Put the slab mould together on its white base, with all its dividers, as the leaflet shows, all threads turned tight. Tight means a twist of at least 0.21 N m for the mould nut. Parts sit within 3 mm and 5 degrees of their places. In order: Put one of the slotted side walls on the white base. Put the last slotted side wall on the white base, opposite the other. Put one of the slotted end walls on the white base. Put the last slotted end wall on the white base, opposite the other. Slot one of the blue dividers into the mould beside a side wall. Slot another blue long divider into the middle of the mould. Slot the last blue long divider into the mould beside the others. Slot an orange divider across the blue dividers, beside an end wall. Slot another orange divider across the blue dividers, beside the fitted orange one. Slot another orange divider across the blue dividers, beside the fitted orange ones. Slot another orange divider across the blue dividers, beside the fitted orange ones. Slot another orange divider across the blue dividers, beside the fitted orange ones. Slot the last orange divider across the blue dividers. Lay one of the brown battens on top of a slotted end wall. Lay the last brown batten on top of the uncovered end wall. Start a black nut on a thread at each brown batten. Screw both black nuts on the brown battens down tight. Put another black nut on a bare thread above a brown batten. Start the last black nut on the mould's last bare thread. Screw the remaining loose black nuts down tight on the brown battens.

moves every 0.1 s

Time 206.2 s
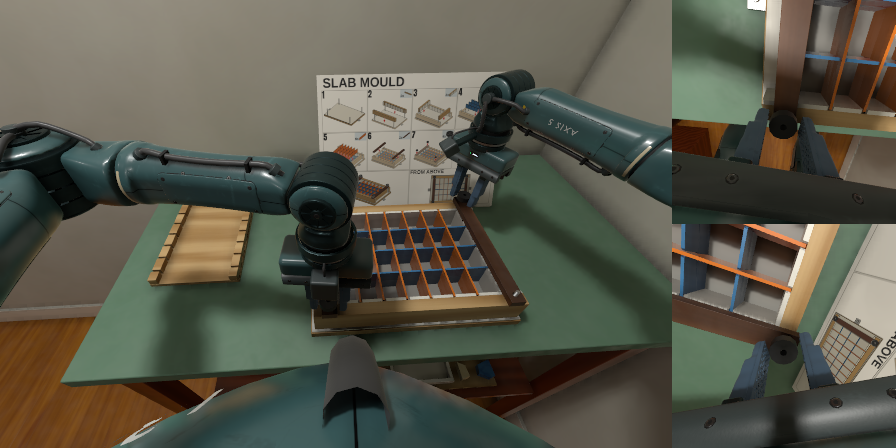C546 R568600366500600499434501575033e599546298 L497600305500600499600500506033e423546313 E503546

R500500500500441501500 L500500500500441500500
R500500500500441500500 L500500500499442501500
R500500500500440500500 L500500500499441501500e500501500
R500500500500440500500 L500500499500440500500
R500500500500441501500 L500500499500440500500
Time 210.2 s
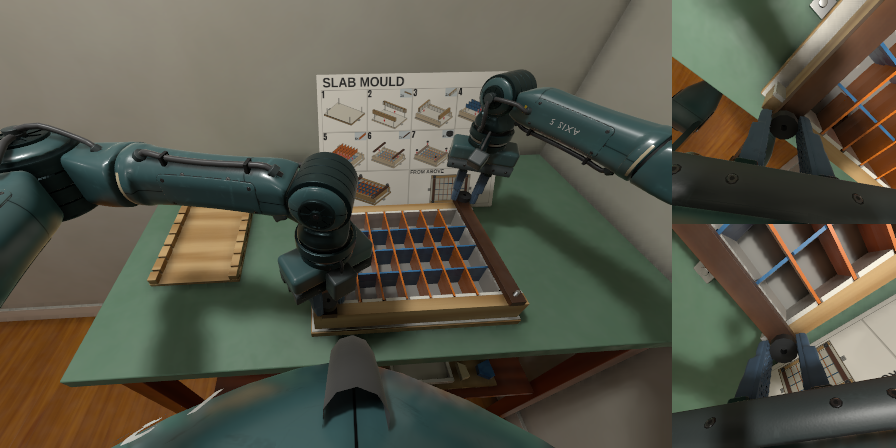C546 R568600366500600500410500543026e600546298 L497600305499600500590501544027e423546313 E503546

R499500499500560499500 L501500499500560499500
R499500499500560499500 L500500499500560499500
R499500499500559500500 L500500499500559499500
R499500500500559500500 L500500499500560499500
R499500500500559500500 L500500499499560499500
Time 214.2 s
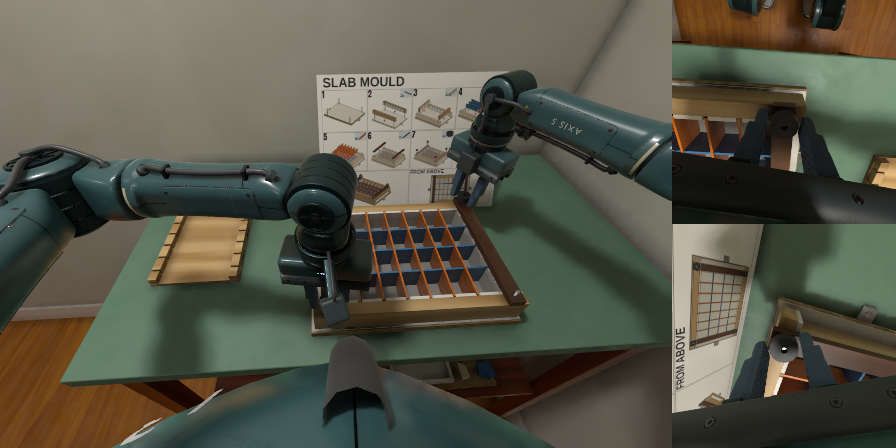C546 R568600366500600501563501422033e600545298 L497600305500600501400500499033e423552313 E503546

R500500500500441500500 L500500500500441500500
R500500500500440500500 L500500500500441500500
R500500500500441500500 L500500500499441500500
R500500500500445500486 L500500500499444500487
R500500500500465500500 L500500500500465500500
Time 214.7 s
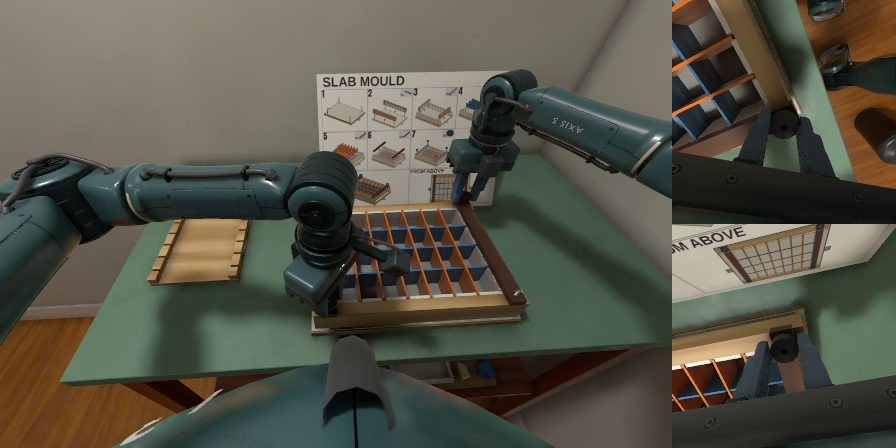C546 R568599366500600500599500515027e600544298 L497599305500600500451500413028e423555312 E503546

hold
hold
R499500500500504500500 L500500500500504500492
R499500500500524500500e500496500 L500500500500524500500
R499500500500547500500 L500501500500547500500
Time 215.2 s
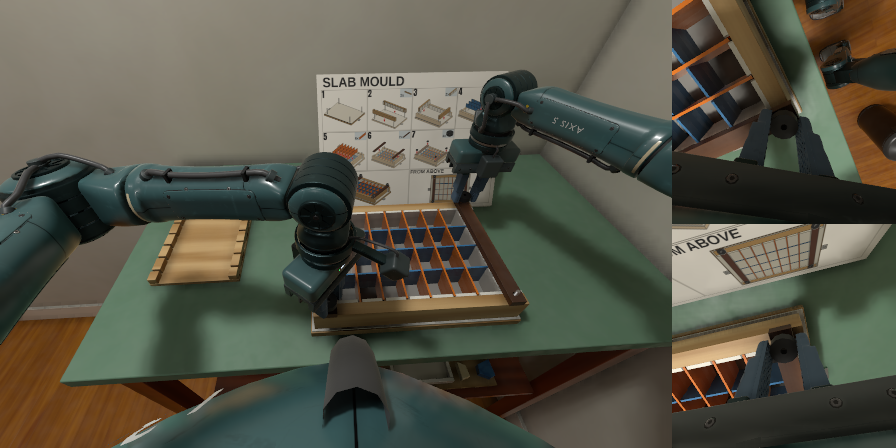C546 R568600366500600500600500496027e600544298 L497600305500600500434500425027e423555312 E503546

R499500500500558500500 L500501500500558500500
R499500500500560500500 L500500500501559499500
R499500500500560500500 L500501500501559499500e498491501
R499500500500560500500 L500500500500560499500
R499500500500559500500 L501500500500560499500
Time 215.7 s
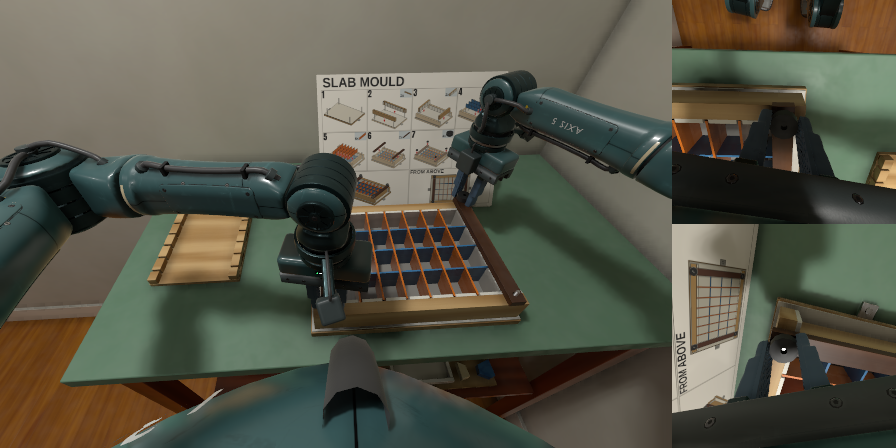C546 R568600366500600501540501408027e600544298 L497600305500600500403500525027e422551313 E503546

R500500500500559500500 L501500500500560499500
R500500500500559500500 L501500500500559499500
R500500500500560500500 L501500500500560499500
R500500500500559500500 L501500500500559499500
R500500500500560500500 L501500500500560499500
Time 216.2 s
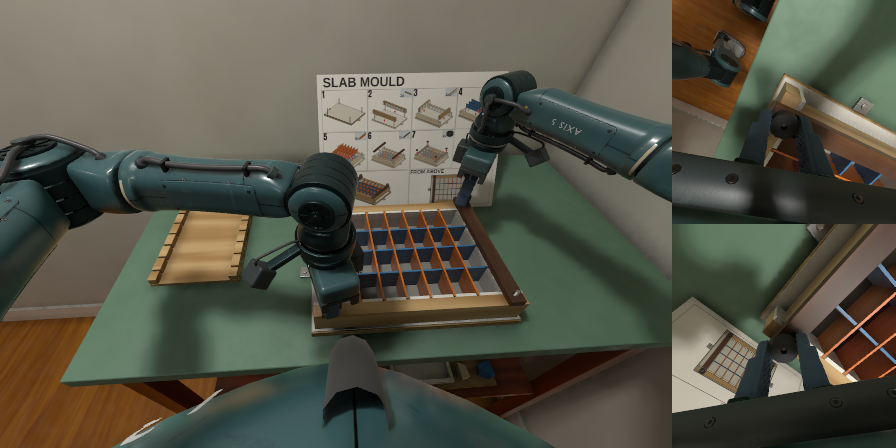C546 R568600366500600501436500423027e600545298 L497600305500600500479500598027e423549313 E503546

R499500500500560500500 L501500500500560498500e498494500
R499500499500559500500 L501500500500559499500
R499500499500559500500 L500500500500559499500
R499500499499559500500 L500500500500559499500
R499500499499559500500 L500500500500559499500
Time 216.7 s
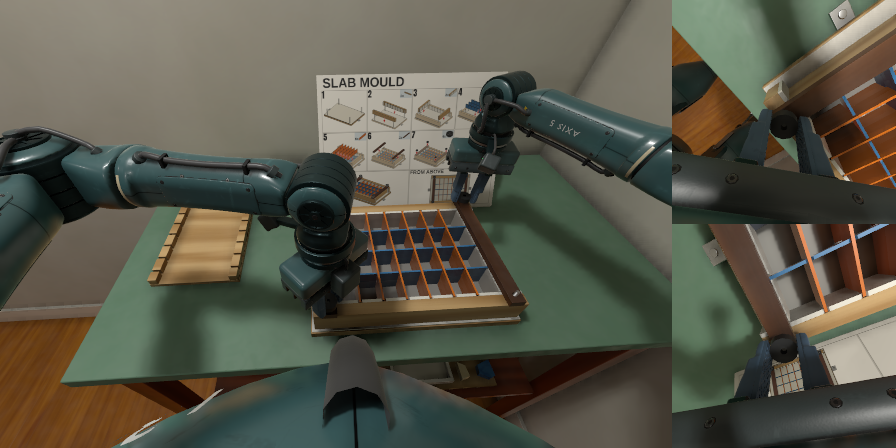C546 R568600366500600500403500523027e600546298 L497600305500600499578501562027e422547313 E503546

R499500499500559500500 L500500500500559499500
R499500499500559499500 L500500500500559499500
R499500499499559500500 L500500500501560499500e500493501
R499500499499560500500e499499501 L500500500501560499500
R499500499499560500500 L500500500500560499500
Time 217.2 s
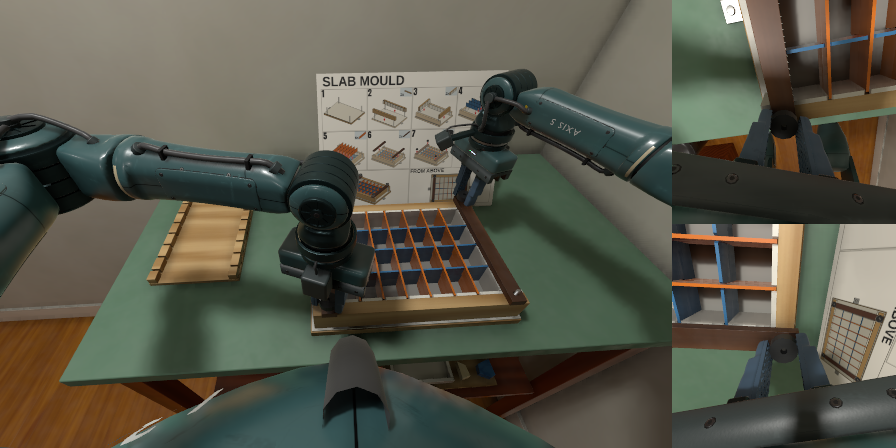C546 R568600366500600500477500597027e600547298 L497600305499600499591501458027e423544314 E503546

R498500500500559500500 L500500500500559499500
R498500500500559500500 L500500500500559499500
R498500500500559500500 L500500500500559499500
R498500500500554500500 L500500500500555499500
R498500500500534500500 L500500500500535499500
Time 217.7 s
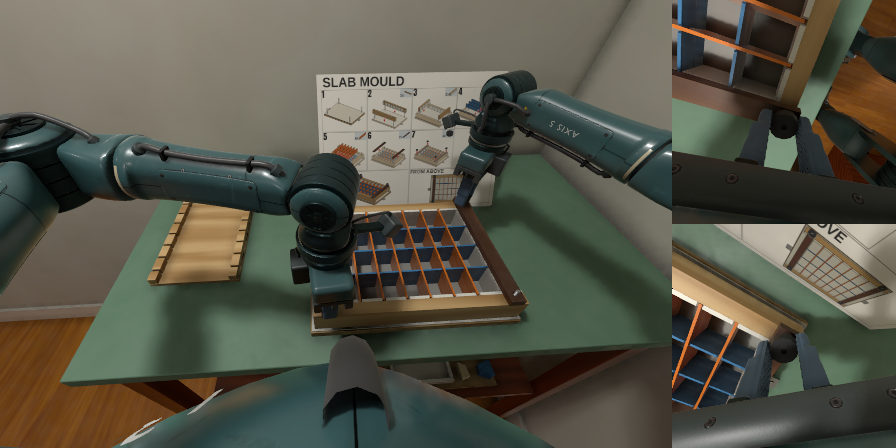C546 R568600366500600500572500570027e600547298 L497600305499600500509501400027e423543314 E503546

R499500500500513500500
hold
hold
R498500500500499500510 L500500500499500500510
R498500500500499500506 L500500500499500500506
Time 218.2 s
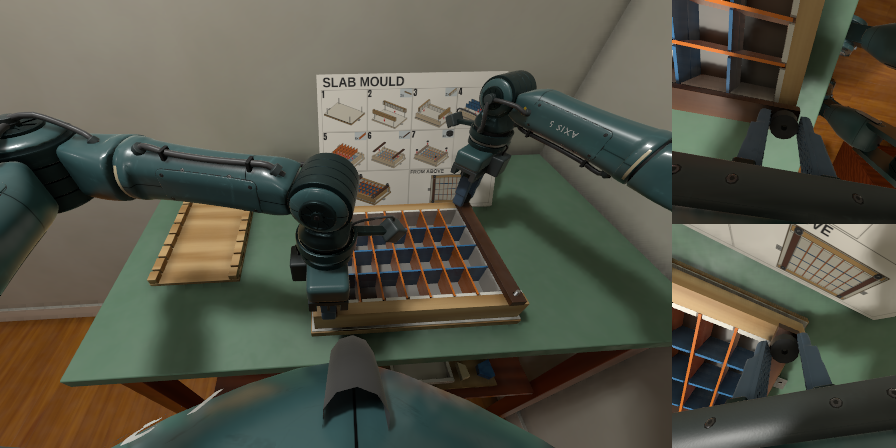C546 R568600366500600500575500566033e600547298 L497600305499600500505500400033e423543314 E503546

hold
hold
R501500501500496500500 L500500500500496500500
R501499501500476500500 L500500500500476500500
R500499500500455501500 L500500500500455500500
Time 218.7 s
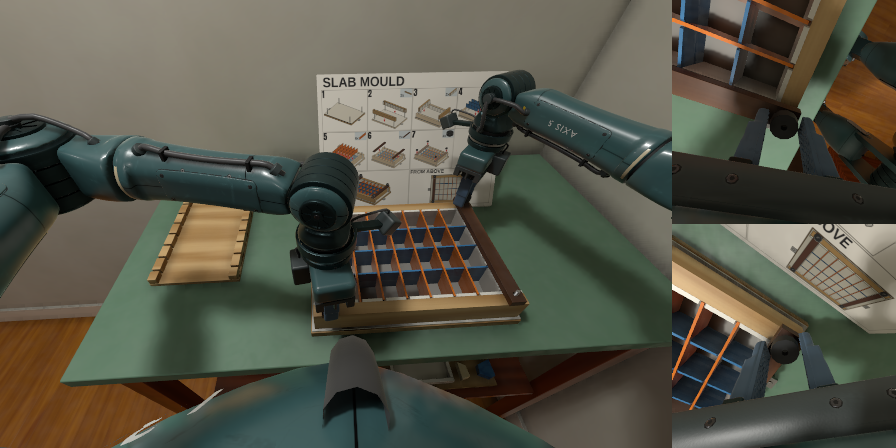C546 R568600366500600500557500582033e599547298 L497600305499600500529500404033e423544314 E503546

R500500500500445501500 L500500499500445500500e499500500
R501500500500443500500 L500500500500443501500
R500500500500443500500 L500500500500443501500
R500500500500442500500 L500500500500442500500
R500501500500443500500 L500500500500443500500
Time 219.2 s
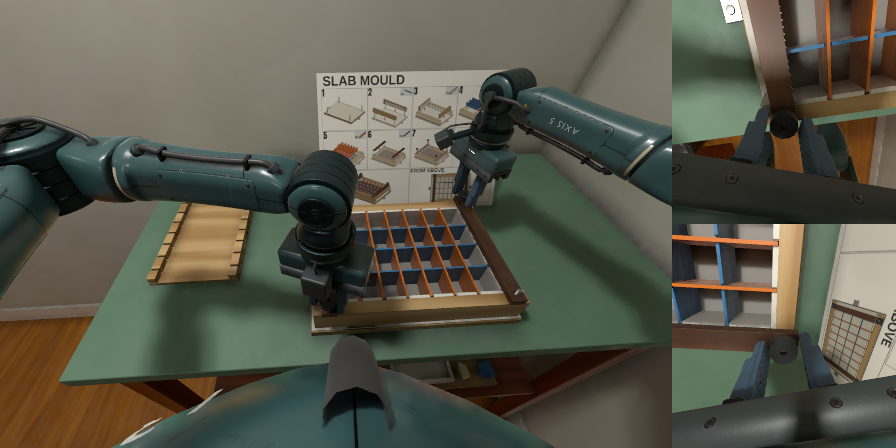C546 R568599366500600500456500590033e600546298 L497599305500600500598500479033e423544314 E503546

R500500500500443500500 L500500500499443500500
R500500500500443500500 L501500500499443501500e500501500
R500500500500442501500 L500500500500442501500
R501500500500443501500 L500500500500443501500
R501500499500443500500 L500501500500442500500
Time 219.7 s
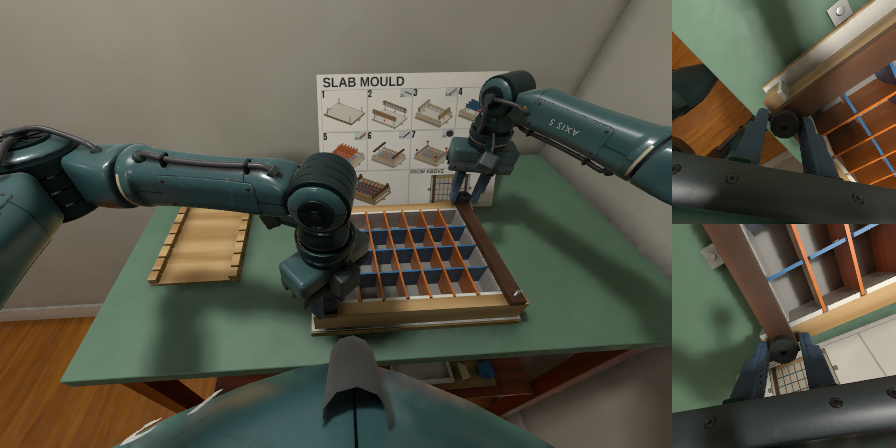C546 R568600366500600500400500505033e600546298 L497600305500600499566500575033e422547313 E503546

R500500500500443500500 L500500500500443500500
R499500500500442500500 L500500500500443500500e499500500
R499500500500442501500 L500500500499442501500
R500500500500443501500 L500500500499443501500
R501500500500442500500 L500500500500442500500
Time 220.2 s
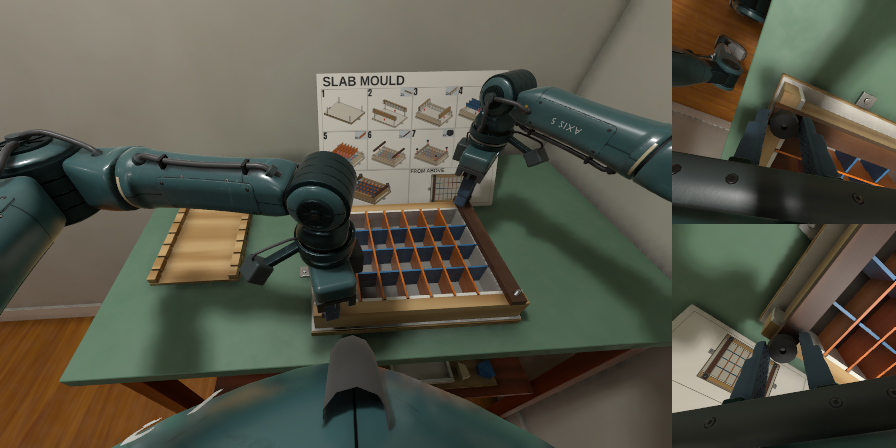C546 R568599366500600500448500414033e600545298 L497599305500600500465500594033e422548313 E503546

R500500500500443500500 L500500500500443500500
R500500500500443500500 L500500501500443500500
R500500500500443500500 L500500500499442500500
R500500500500443500500 L500500500499442500500
R500500500500446501487e500495500 L500500500500446501487e501502500
